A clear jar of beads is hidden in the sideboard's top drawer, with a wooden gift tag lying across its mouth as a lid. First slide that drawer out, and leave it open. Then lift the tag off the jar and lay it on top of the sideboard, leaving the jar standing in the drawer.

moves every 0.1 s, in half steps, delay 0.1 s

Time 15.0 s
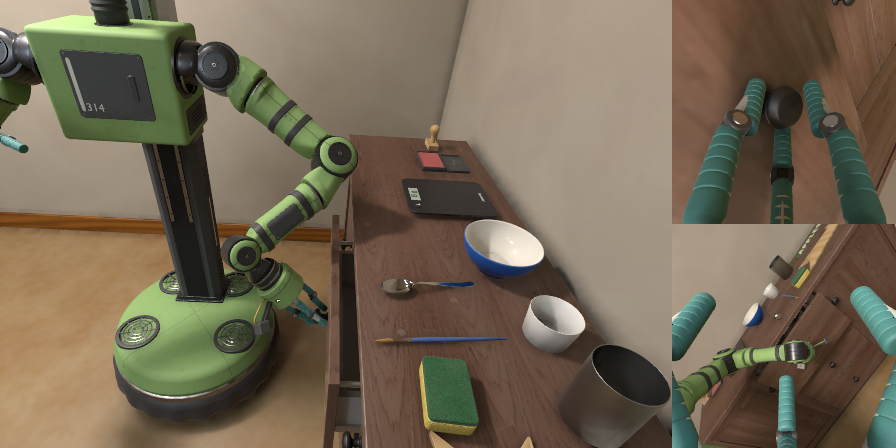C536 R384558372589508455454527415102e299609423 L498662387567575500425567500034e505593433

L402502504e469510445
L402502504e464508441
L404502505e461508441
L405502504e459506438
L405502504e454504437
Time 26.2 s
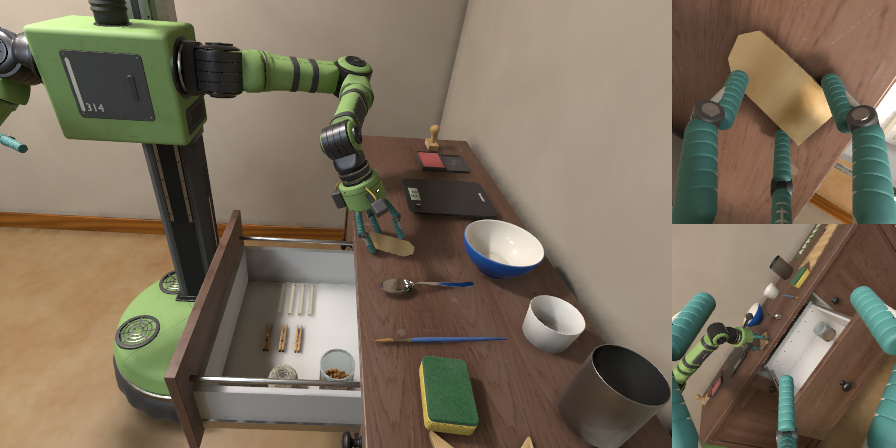C536 R384558372589508455454528415102e299609423 L534622408545588487433524429063e515562484

L500502500500500500515
hold
hold
hold
L499498501
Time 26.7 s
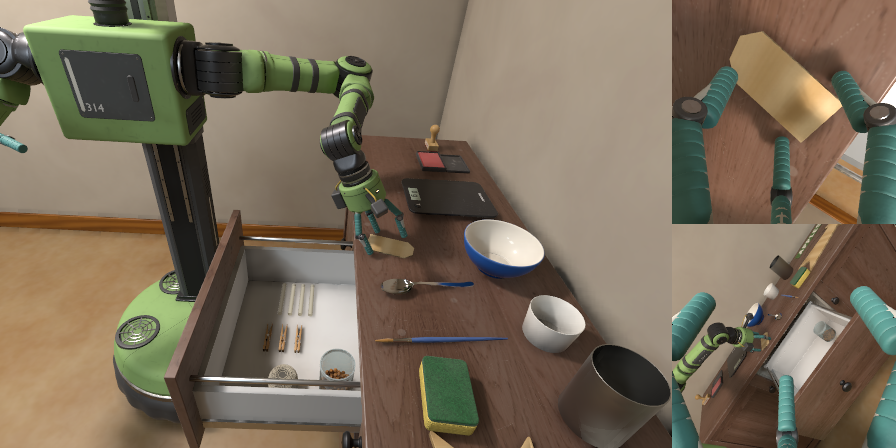C536 R384558372589508455454528415102e299609423 L534622408545588487433524429078e515562484

L496488502e497508506
L493470502500500500507
L480440504
L468414509500500500524
L451400515
L444400517e500506500
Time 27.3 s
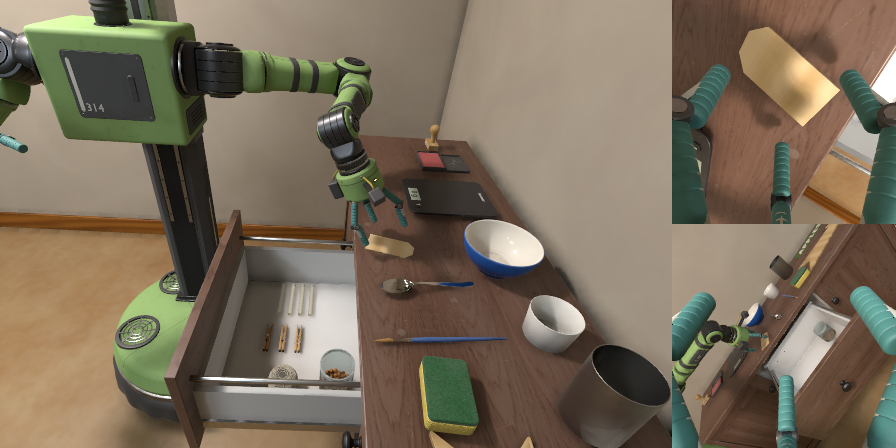C536 R384558372589508455454528415102e299609423 L531613409545588487433523429101e514562486

L448418515e503504494
L461442511e504496493
L478466507
hold
hold
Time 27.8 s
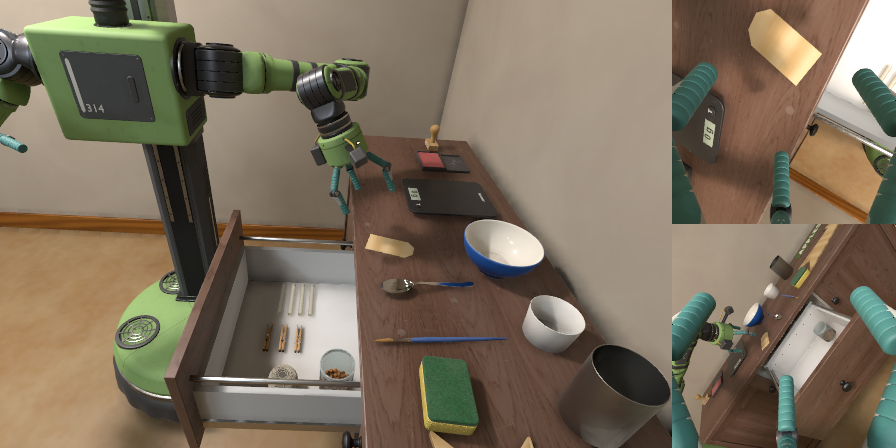C536 R384558372589508455454528415102e299609422 L523599411545588487433523429102e514562486

hold
hold
hold
hold
hold
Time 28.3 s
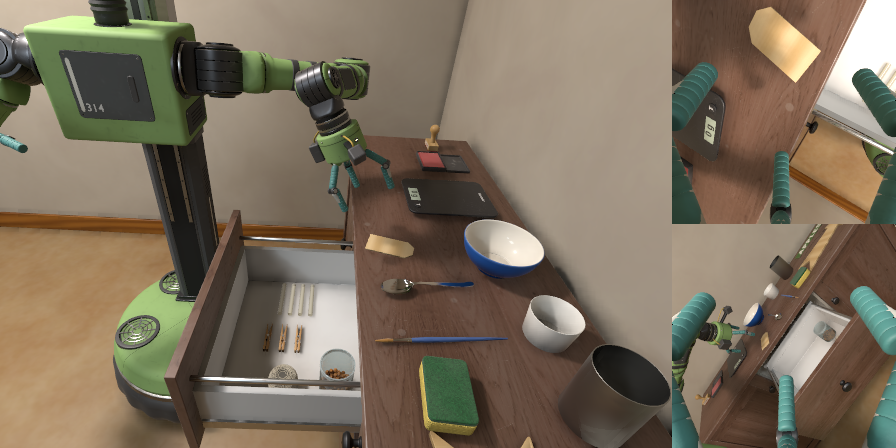C536 R384558372589508455454528415102e299609422 L522599412545588487433523429102e514562485

hold
hold
hold
hold
hold
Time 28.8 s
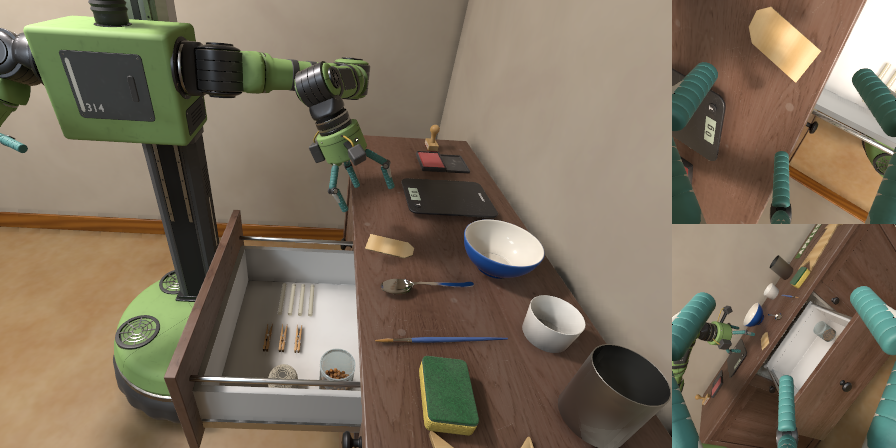C536 R384558372589508455454528415102e299609422 L522599412545588487433523429102e514562485

done
